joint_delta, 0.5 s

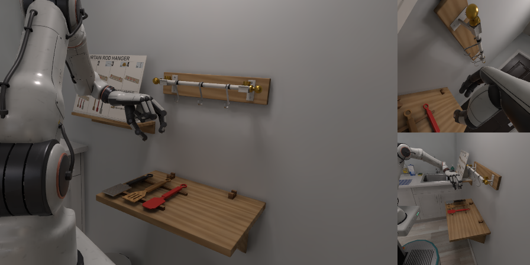R joints -56 28 91 156 -113 -27, 548 302 245, 24 -44 -87, 62 -61 48, 49, tips 21 31 177, 33 101 178, 9 101 178, -14 57 94, -31 56 85. Torso joints 574. Base. Camera -42 -453 448, 73 65 -20, 67 -74 7

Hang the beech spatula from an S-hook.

R537520534543643616498t500501500i500499500m500500500r500500500l501500500 B500500500
